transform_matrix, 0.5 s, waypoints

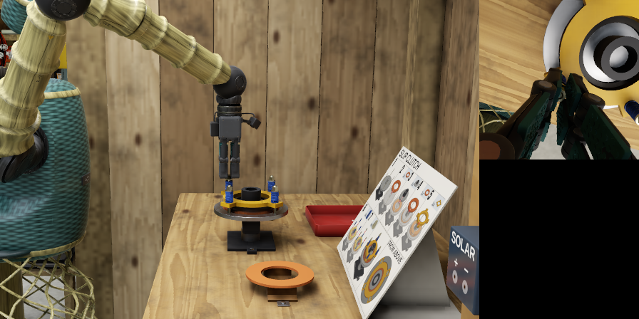R 643 -127 177, 0 -1 -100, 23 -97 1, 8. Base. Camera 881 -1688 512, -13 97 -19, 99 14 1
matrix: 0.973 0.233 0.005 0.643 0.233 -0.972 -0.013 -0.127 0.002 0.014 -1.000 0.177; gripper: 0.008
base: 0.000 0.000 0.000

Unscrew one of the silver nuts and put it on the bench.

matrix: 0.177 0.984 0.000 0.644 0.984 -0.177 -0.003 -0.127 -0.003 0.000 -1.000 0.180; gripper: 0.000
